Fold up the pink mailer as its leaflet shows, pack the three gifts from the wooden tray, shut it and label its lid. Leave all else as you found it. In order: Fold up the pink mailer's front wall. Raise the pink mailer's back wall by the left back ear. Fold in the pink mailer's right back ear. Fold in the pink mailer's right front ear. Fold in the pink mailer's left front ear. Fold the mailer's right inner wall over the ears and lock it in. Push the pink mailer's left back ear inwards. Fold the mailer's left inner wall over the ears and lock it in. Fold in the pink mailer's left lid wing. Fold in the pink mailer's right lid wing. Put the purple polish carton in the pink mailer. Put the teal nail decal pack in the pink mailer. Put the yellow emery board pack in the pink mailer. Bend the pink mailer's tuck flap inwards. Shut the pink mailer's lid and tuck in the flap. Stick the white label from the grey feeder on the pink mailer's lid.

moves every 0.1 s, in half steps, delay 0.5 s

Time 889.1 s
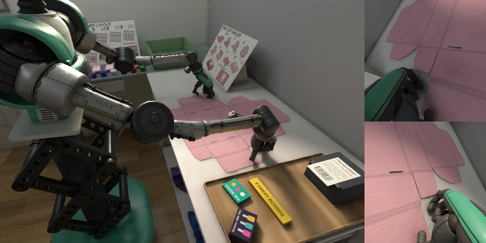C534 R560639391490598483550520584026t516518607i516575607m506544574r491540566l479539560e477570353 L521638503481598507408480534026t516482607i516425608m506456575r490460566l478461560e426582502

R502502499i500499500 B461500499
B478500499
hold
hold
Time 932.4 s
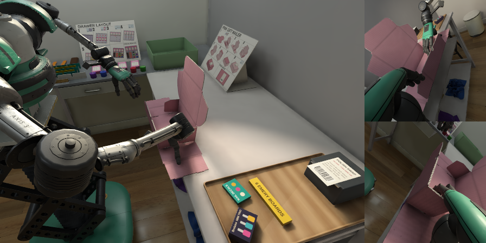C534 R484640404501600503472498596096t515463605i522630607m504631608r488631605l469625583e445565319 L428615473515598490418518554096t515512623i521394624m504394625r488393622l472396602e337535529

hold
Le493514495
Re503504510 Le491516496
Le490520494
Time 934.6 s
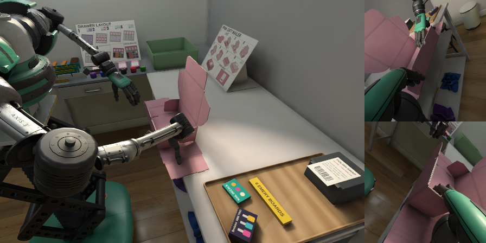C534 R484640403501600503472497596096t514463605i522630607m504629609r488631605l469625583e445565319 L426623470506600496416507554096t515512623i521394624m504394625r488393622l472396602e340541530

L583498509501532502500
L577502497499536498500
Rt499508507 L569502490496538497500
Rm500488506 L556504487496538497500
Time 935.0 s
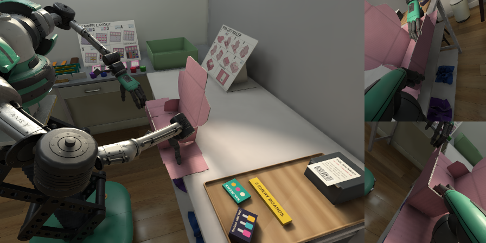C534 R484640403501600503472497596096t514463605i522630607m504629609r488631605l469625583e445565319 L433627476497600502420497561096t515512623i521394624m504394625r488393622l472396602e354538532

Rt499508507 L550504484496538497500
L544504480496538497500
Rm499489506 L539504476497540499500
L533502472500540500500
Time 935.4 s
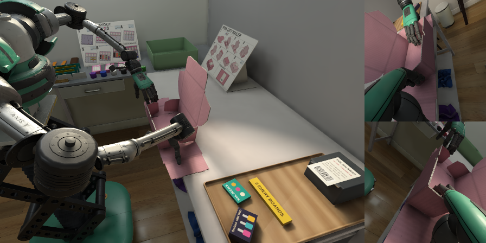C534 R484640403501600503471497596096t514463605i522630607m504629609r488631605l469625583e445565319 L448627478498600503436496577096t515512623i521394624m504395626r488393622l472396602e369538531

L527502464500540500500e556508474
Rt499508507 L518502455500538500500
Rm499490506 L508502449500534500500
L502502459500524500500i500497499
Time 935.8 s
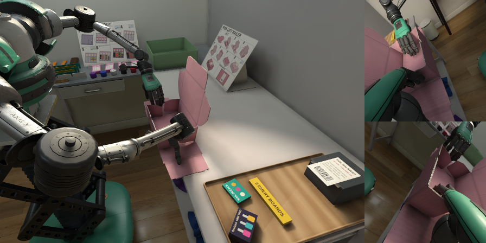C534 R484640403501600503471497596096t515463605i522630607m504629609r488631605l469625583e445565319 L457627474500600500459500591096t515512623i521394624m504395626r488393622l472396602e381541527

hold
Rt500508506m499490506
hold
Rm499491506 Li501498499
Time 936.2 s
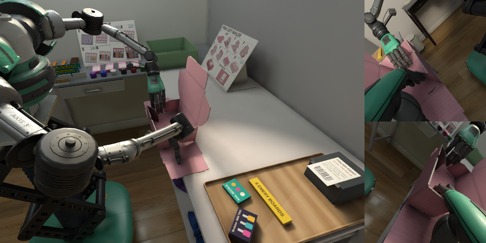C534 R484640403501600503471497596096t515463605i522630607m504629609r488631605l469625583e445565319 L461627466500600500485500599096t515512623i521396625m504394625r488393622l472396602e392543522

hold
hold
hold
Rt500509506m499491505
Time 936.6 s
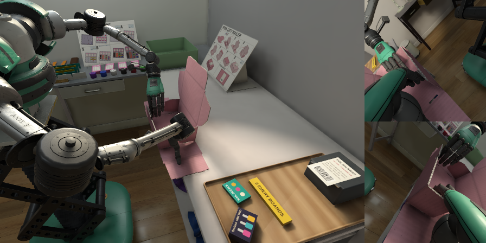C534 R484640403501600503471497596096t515463605i522630607m504629609r488631605l469625583e445565319 L461627462500600500492500600096t515512623i521394624m504394625r488393622l472396602e395544520

hold
Rm499492505 Li501495498
hold
Rt500508506
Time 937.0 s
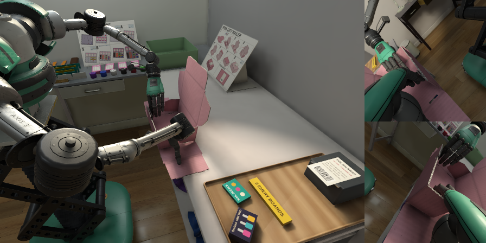C534 R484640403501600503471497596096t515463605i522630607m504630609r488631605l469625583e445565319 L461627462500600500492500600096t515512623i521396625m504394625r488393622l472396602e395544520

Li501495498
Rt500507506
Li501495498
Rm499492505 Li501495498
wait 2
Rm499493505 L504496500
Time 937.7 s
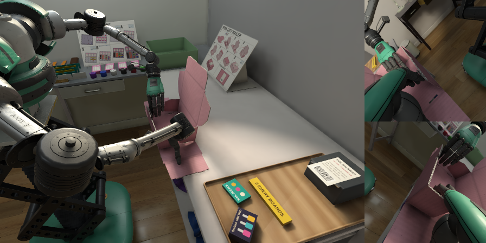C534 R484640403501600503471498596096t515464605i522630607m504630608r488631605l469625583e445565319 L461627462500600500492500600096t515512623i521395625m504394625r488393622l472396602e395544520

L509466500
L519438506
L539444525501488502500e503474501
Rt500507506 L554474540501480502500e509486495
Rm499494505 L544496534501482502500i499500500e506496495
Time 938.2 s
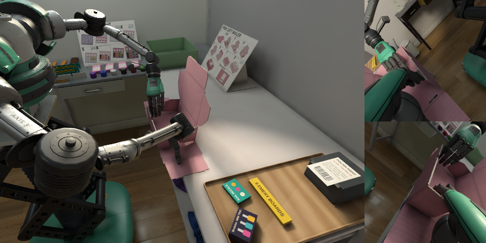C534 R484640403501600503471498596096t515463605i522630607m504630608r488631605l469625583e445565319 L461627463500600500492500600096t515512623i521394624m504394625r488393622l472396602e395544520

Li499501500e505500497
hold
Rm498494505
hold
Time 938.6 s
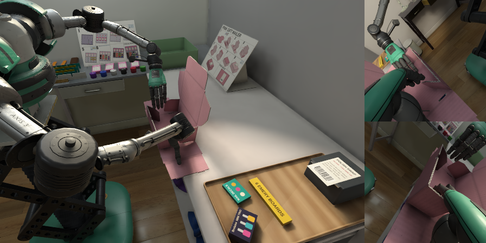C534 R484640403501600503471498596096t515463605i522630607m504630608r488631605l469625583e445565319 L465617466500600501487499599096t515512623i522393624m504394625r488393622l472396602e394540521

L505504502
Lt501502500i500494498
Lt501508497i500487495m500494497r500497499l500499499
Lt500516491i500481490m500489493r500490494l499494496
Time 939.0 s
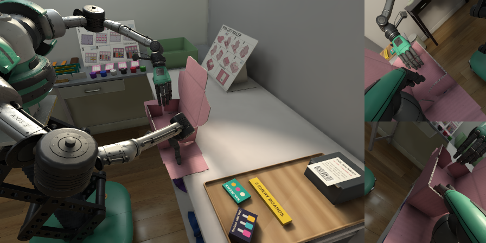C534 R484640403501600503471498596096t515463605i522630607m504630608r488631605l469625583e445565319 L469617468500600501482499598096t515512623i521398625m504394625r488393622l472396602e396540520

Lt503520486i500478484m500482487r500486491l499489492
Rm498495505 Lt499515488i500485487m500483487r500481485l497482484
Lt500508492i500491491m500488491l498486487
Lt497503497i500497496r500491493
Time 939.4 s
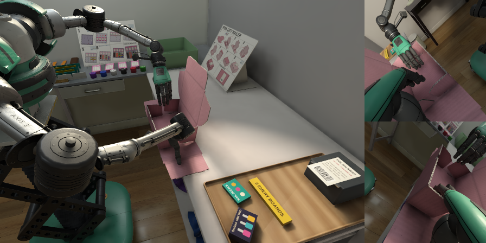C534 R484640403501600503471498596096t515463605i522630607m504630608r488631605l469625583e445565319 L469617469500600501482499598096t515514622i521395624m504393625r488393622l472396602e396540520

Lm500498498
L504504500498500501500t500501499r500499499l499496496
L506532504498498501500l499496495
Rm499495504 L505572509497494504500
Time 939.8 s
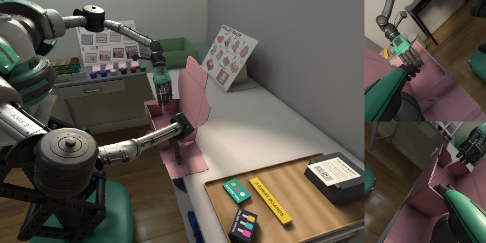C534 R484640403501600503471498596096t515463605i522630607m504630608r488631605l469625583e445565319 L469617468500600501482499598096t516534609i521372610m504373611r488374609l471383593e396540520

L505596509497494504500
L504590504e514540484
L499566498
L491542496
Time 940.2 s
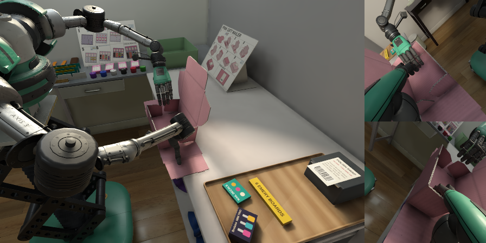C534 R484640403501600503471498596096t515463605i522630607m504630608r488631605l469625583e445565319 L469617468500600500482500598096t515536607i521371607m504370608r487369605l470377586e396540520

Rm498496504 L486528494
L484524495
L489528496
L495536498
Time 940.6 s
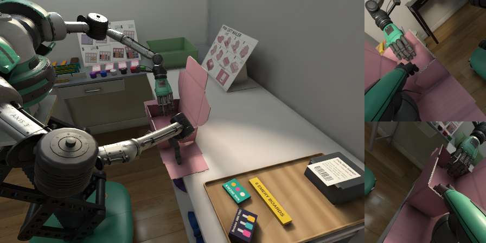C534 R484640403501600503471498596096t515463605i522630607m504630608r488631605l469625583e445565319 L469634470498600499479501598096t515537606i521371607m504370608r487369604l469375583e398548518

L498536501
Li501499500m500500501
L499534503501500506500t500499501
Rm500496504
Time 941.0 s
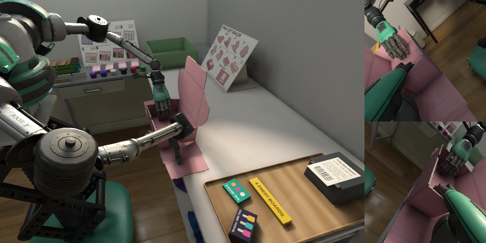C534 R484640403501600503471498596096t515463605i522630607m504630608r488631605l469625583e445565319 L465639468499600499479501598096t515537606i521371607m504370608r487369604l469375583e397550518

Rt502507506 Lt500498502
R497536495495500503500 L499534503l501500500
R496536496495504503500 L503534505502504508500
R493536495495506503500m500496504 L508534507501508506500m500502502
R491536496495508503500t504507506 L513534507501508506500i499501499
R491536496496506504500 L513534507502508508500
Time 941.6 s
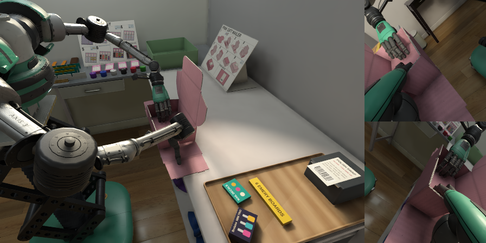C534 R484640403501600503471498596096t514463605i522630607m503630608r488631605l469625583e445565319 L465639468501600499479502598096t515537605i522370607m504369607r487369604l469375583e396551518

R494536496496504504500t506507506 Lt497497503
Rt507507505m501496503
Rt508507505 L500534504t496497503m500503502
hold
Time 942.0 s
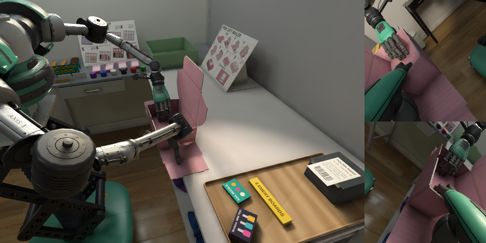C534 R484640403501600503475498597096t511463606i522630607m503630608r488631605l469625583e445565318 L467639468502600499482502598096t517537605i521370607m504369607r487369604l469375584e397552517

Rt507506505i500497502r500499501l501499502 L500534504500502509500t495497503l500499499
R494506496t504508508i500491507m500492507r500493506l502494507 Lt495496503i500499501m499503503
R493462495t503512511i500486511m500488511r500488510l502490511 Lm500504503
R501428493506498504500i500487510m501487510r500488509l502490510 Lt496496504m499504503
R506412490518496504500t500508506i500487509m501487509r500488508l501489509e489470465
R507424483528494506500t500505503i500489507m500487508r500488508l500489508 Lm498505503
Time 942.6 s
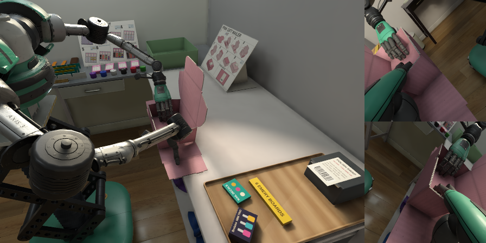C534 R484640403501600502476498597096t512464605i522630607m504631608r488631605l469625583e445564318 L467639469502600499483501599096t517537605i521371606m504369607r487369604l469375584e398552517

R506434477530496507500t500504502i500491504m500494503r500493504l500495503 Li501501500
R502462456534498505500t500504502m500494503r500495503l500496503 Lt497496504l501501501
R497492432536502504500t500506503r500497501
R489518416536506504500t500505503i500501500m500499500 Lm498506504
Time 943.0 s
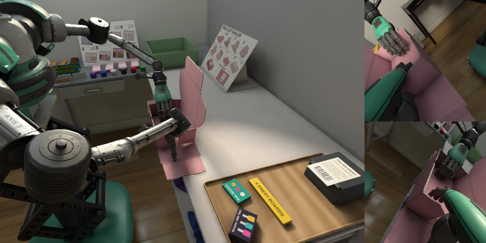C534 R482632402500600503476497597096t515474615i521618617m504620617r488620614l471616594e444562314 L468639469501600499484502599096t515537605i521370607m505368608r487369604l469374583e398552517

R482530415533508503500t500512503i500492503m500495501 Lt498496504
R471542421527506500500t500502501i500499500m500499500
R459554424520504499500t500505501i500499500m500499500 Lm498507504
R452564428515502499500t500498500i500504499m500502500e458490470
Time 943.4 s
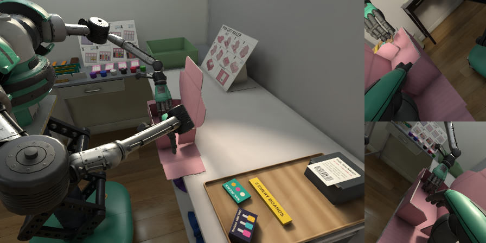C534 R482619398496597523474477594096t515480619i521606624m504609624r488609621l472606601e439559306 L468639469501600499484501599096t514537606i521370607m505368607r487369604l469375583e398552517

R452570432515504499500m500501500e464496478 Li499499500
R456580444514504497500e468520489
R460590455513504498500i500503499e465548502 Lm498508504
R476602474513500498500e472582525
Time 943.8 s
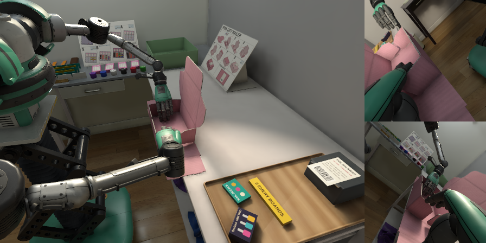C534 R477624380498589546478454586096t515489623i521601626m504605625r488607621l472604602e424559293 L468639469501600499484501599096t515537606i522371607m504368608r487369604l469376584e398552517

R495610489513498500500e482608554 Lt498495503
R513614504513498500500e497620582 Li500501499l501501500
R530606510509500500500e513610605 Lm498508504l501501501
R552580519504500500500e539582617 Lm498508504
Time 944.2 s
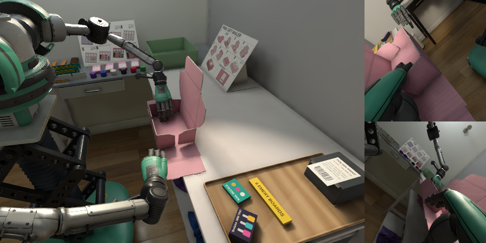C534 R468635368500584555480446582096t515488623i521604625m504606625r488607621l472604602e419559291 L468639469501600499484501599096t515537606i521370607m504368608r487369604l469376584e398552516

R576544526501500502500e569544619 Ll501499500
R574516527e574514597 Lt499495504m498508504l501501501
R547504517e547500553 Li501500500l502502502
Re516498514 Li501500501m498508505l502502502
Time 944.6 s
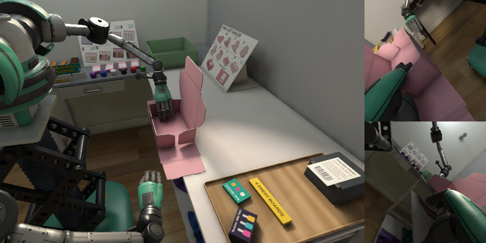C534 R465656365501577563479438576096t515488623i521606624m504606625r488607621l472604602e415579300 L468639468501600498484502599096t515537605i521370607m504369608r487369604l470376584e398552516

R507502501
Li500499501l501500500
hold
hold
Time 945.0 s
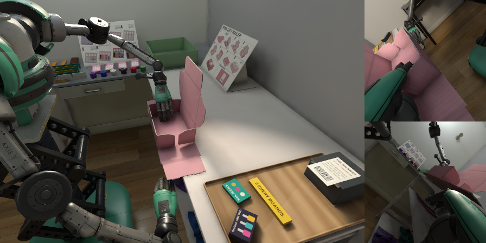C534 R476666369501575566479436574096t515488623i521606624m504606625r488607621l472604602e425590322 L468639468501600498484502599096t514537605i521371606m504369608r487369604l470376585e398552516

R504472504500500500500t500504501i500495501m500494500r500494500l500497502 Lm499507505
R505440509502502499500t500510501i500489501m500489500r500488500l500492504 Lt500495505i499501500
R503418510501504497500t500511501i500490501m500488500r500488500
R506420512505506497500t500513500i500489500m500488500r500488500l501492504
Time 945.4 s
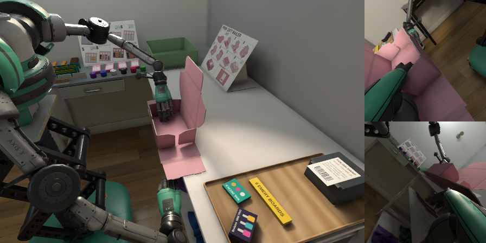C534 R478666369501576565479436574096t515488623i521606624m504606625r488607621l472604602e427590324 L468639468501600498484502599096t514537605i522370607m503370608r487369604l470378587e398552516

R519426511512504496500t500513500i500489500m500488500r500488500l500499501 Lt500495504i500500499m500508504
R529434512518504495500t500513500i500489500m500488500r500488500l500497501
R528434520518500504500t500506500i500495500m500495500r500495500l500493502 Lt501495504
R518434531516498514500t500504500i500496500m500496500r500496500l500488502
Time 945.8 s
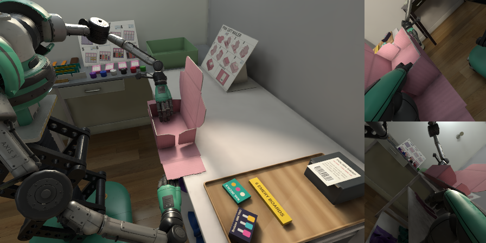C534 R478659370502576565479436574087t515495624i521597626m504598625r488597621l472599605e421587313 L468639469501600498484502599096t514537605i521370607m503370608r487369604l470378587e398552516

R514432540513496521500t500501500i500499500m500499500l500494500e505504506
R513436543513496521500t500510499i500495499m500497499l500496499e502512513
R514442549514496515500t501518498i500490499m500495499
R517448556514496511500t501518497i500490499
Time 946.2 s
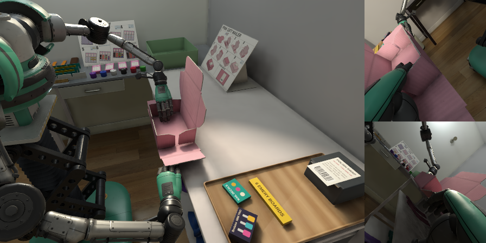C534 R481645372506572570479433571060t515509624i521585626m504583625r488584621l472594607e419585308 L468639468501600498484502599096t514537605i521371607m503370608r487369604l470378587e398552516

R519456564513494507500t499493501i500502501m500503501 Lm500507505
R520462566510492506500i500506501m499507501
R521474572501490506500m499507501
R524484578493488504500m499505501 Li501499501
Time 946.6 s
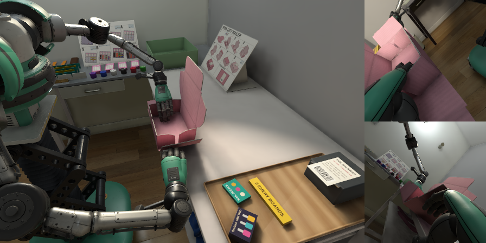C534 R483630380496564577487423563046t515518624i521579625m504578625r488580621l473582609e420586311 L468639468501600498484502599096t515537605i521371607m504370608r487369604l470378587e398552516

R525492581490486503500i500503500m500501500
R525494575489486501500m501498500
R516496557483494497500
R507500537475502490500i500505500e508484485 Li500501500m501507504
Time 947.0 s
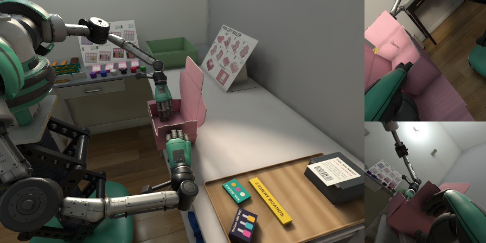C534 R486622390490557581488418556044t515519624i521577626m504577625r488580621l473582609e424587316 L468639468501600498484502599096t515537605i521371607m504370608r487369604l470378587e398552516

R503502519470508486500i500502500e497482463
R503502514470508486500i500499500m499501500e497480463 Li499501499
R503504514470508486500
R503506514470506486500
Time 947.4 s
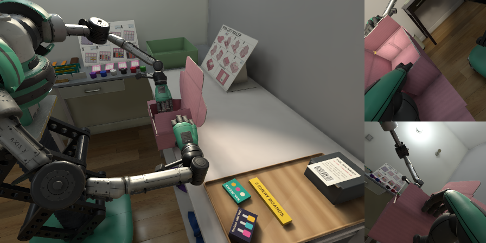C534 R490618406481562576484421559050t514514625i521578625m504580625r488580621l473582609e434586328 L468639469501600498484502599096t515537605i522369607m503370608r487369604l470378587e398552516

R505506513472506485500 Lt500494505i500499500
R504506512472506485500
R504508512471506483500
R504510512470504484500 Lm501506504
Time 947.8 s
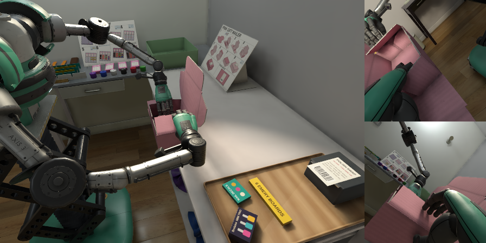C534 R490618410490577564480436574050t514514625i521580625m504579625r488580621l473582609e434582321 L468639468501600498484502599096t515537605i521371607m504370608r487369604l470378587e398552516

R504512512470504484500
R503516510470502484500
R503530510470502484500i499498500 Lm502506504
R505534509470500484500
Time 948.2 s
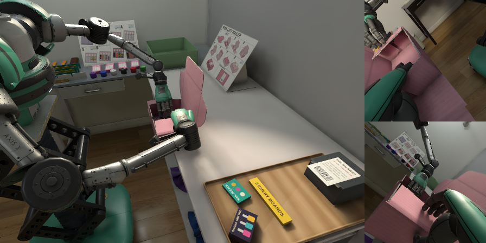C534 R490619411501588548477454586050t514514625i521580625m504579625r488580621l473582609e435578317 L468639469501600498484502599096t515537605i521370607m504370608r487369604l470378587e398552516

R506540504476498483500 Lt501494505
R506540499483496484500i500498500
R505530497490496489500
R504514500i501498500
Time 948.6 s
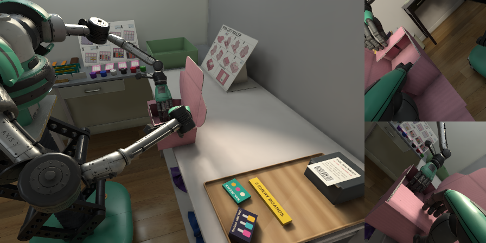C534 R490620412512594531475472593051t514514625i521580625m504579625r488580621l473582609e437575316 L468639469501600498484502599096t515537605i521370607m503370608r487369604l470378587e398552516

hold
hold
R508512498498500505500t501505500i500500501m500495500r500495500l500495500 Li501501500
R512520496497498508500i500501500
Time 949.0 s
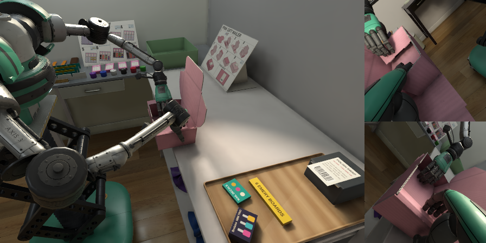C534 R491627412523596516472491595050t514514625i520580625m504579625r488580621l473582609e439574318 L468639469501600498484502599096t515537605i521370607m504370608r487369604l470378587e398552516

R512520496495498507500t500505500m500495500r500495500l500495500
R511516499495500507500t500504500m500501500r500495500l500495500 Lm503506504
R509512500494500505500t500504500r500495500l500495500
R508512498492500506500t500504500r500495500l500495500 Li499499500
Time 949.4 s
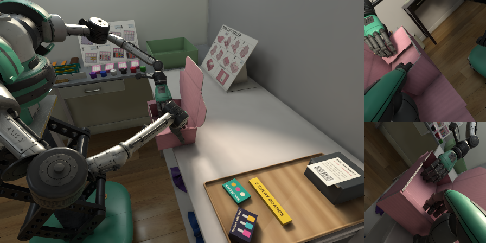C534 R491629411524596514471493595049t515515625i521580625m504578625r488579622l473580609e439574318 L468639469501600498484502599096t515537605i521370607m504370608r487369604l470378587e398552516

R506510499492500506500t500504500r500501500l500495500e512490510
R506510499492500506500t500505500r500501500l500495500
R505508497t500505500l500495500
R505506497t500505500l500495500 Ll502500500
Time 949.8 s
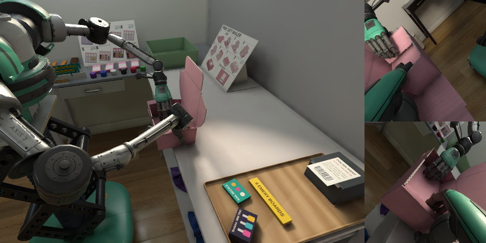C534 R492632411519597511470495595043t515521625i521580625m504577625r488573622l472573609e440575321 L468639469501600498484502599096t515537605i522371607m504370608r487369604l470378587e398552516

R504504496t500504500l500495500 Lt502494505
R507502496t500504500l501500500
R507502496t500504500
R507502496t500504500 Ll501499499
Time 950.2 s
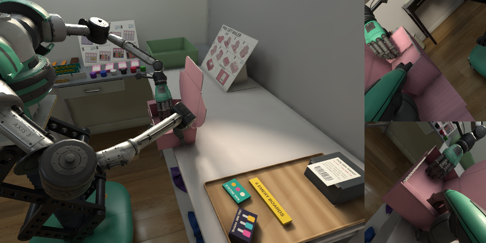C534 R492633410516598507470498595038t515526625i521580625m504578625r488574622l472568609e442574322 L468639469501600498483502599096t515537605i521370607m504370608r487369604l470378587e398552516

R506502495t500504500 Lm503507504
R506502495503500501500t500504500r500499500 Ll501499499
R506500495t500507498i500495500m501497500l500507500
Rt501517493i500489499m501494499r500497499 Ll501499499
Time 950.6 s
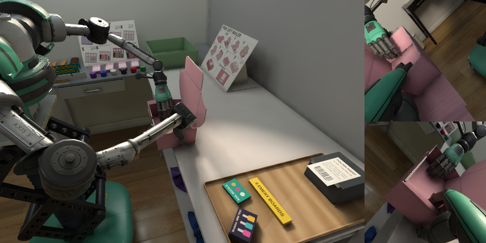C534 R493633409516598507470498595033t515531625i521580625m504578625r488574622l472567610e442573322 L468639469501600498484502599096t515537605i521370607m504370608r487369604l470378587e398552516

R506500495t503526487i500483497m500491498r500495499 Li501500500
Rt503525488i500485497m500491498r500495499l500499499
R504498500i499488497m500493498l500500499 Ll501499499
R504498503503500501500i499490498m500494499r500497500l500499500 Lt501494505m503506504l501499498
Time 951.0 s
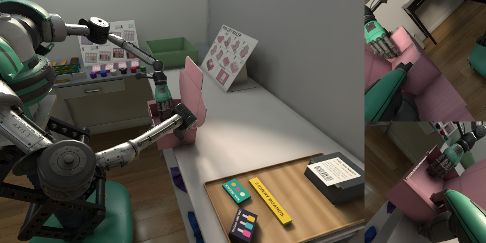C534 R493633408516598508469497595028t516536625i521580625m504578625r488574622l473568610e442573322 L468639469501600498484502599096t515537605i521370607m504370608r487369604l470377586e398552516

R509496504514498497500t503517491i499490498l500498500 L493534504504496507500
R517496507524494495500r500497500 L491534505504492507500
R526496511521490496500t503518491m500495499r500497499 L490534503502488508500i499501500
R530498519510486497500i500490497r500496499l500498500 L488534504502488508500t502494505m502507505
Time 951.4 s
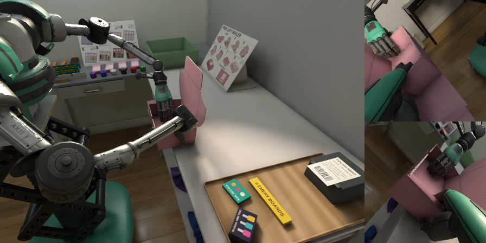C534 R494633406516598508470498595005t516549620i521568624m504569623r488569621l473573609e441573321 L468639468501600498484502599096t515537605i522370607m504370608r487369604l470376585e398552516

R532498520504484498500i500489497m500494498 L487534502502486508500
R531498520502486499500t503519491 L487534502502488508500m501507505l500497496e502502499
R521498514500490500500l500499500 Lt504494505i500499500e504502496
R509498509500496500500 Ll500496495
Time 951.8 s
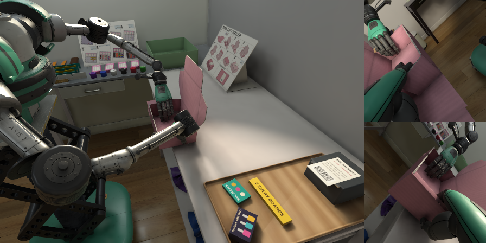C534 R496633407517597519466487593004t516549620i521568624m504568624r488568621l473571609e440575321 L468639469501600498478502598096t514537605i521370607m505369607r487369604l470378587e397552517

Rm500493498l500499500 Lm502507505l500497496
R503498505i499489497 L489534501501500506500l499496494
Lt504494505
Rm501493497l500499500
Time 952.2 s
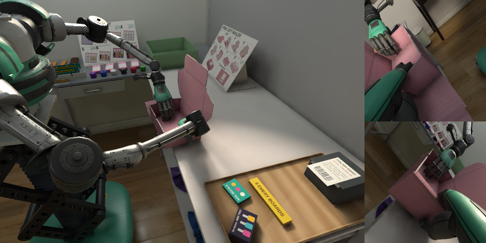C534 R501633410516596522458487590004t516548621i521567624m504567624r487568621l473570609e443575327 L468639469501600498471502596096t513537605i521371607m504369608r487369604l470377586e396551518

R502500504505502493500t502517492i500491497m501494497 Ll501500501
R500502500512506480500t502514494i500492498 Lt505494506l501501502
R496506497517508471500t501513494i500493498m500495498 Ll501501501
R496508496519508466500t501513494 Ll501500500
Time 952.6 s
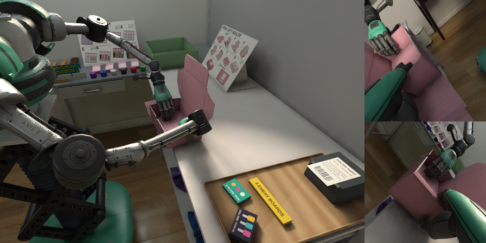C534 R501633410516596522457487589004t516548621i521567624m504567625r487568621l473570609e444575329 L468639469501600498470503595096t514537605i521370607m504370608r487369604l469373580e396550519

R498508496516508470500t501512495i500495499m500496498 Li501500500
R500512496512506478500l500499500
R503514496507504487500t501511495 Lt505494505l501500500
R503514496t501512495i499495499m500495498
